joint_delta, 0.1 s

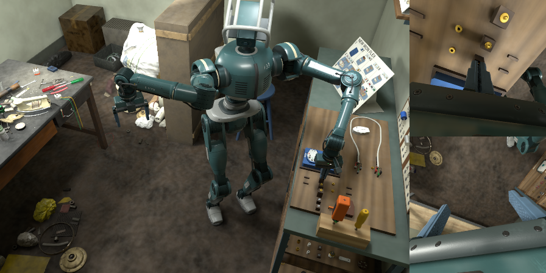R joints 113 13 70 107 64 97 54, 164 -571 345, 0 0 -100, 0 100 0, 110. L joints 94 32 -119 83 -83 64 20, 520 189 62, 1 -1 -100, -48 -88 0, 3. Torso joints 432. Base. Camera 1252 -659 1253, -68 25 -69, 35 94 0

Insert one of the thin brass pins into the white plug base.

L500500500500500500500497 B500500500
